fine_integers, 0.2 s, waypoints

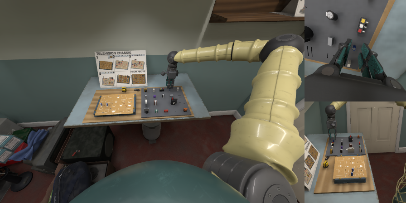R 722 -468 71, 0 1 -100, 94 -35 0, 30. Camera 124 -35 629, 63 -29 -72, -42 -91 0
72211,-46848,7116,-25779,-17883,-62,3000

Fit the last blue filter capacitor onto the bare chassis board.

72114,-47001,6683,-25775,-17885,-63,3000
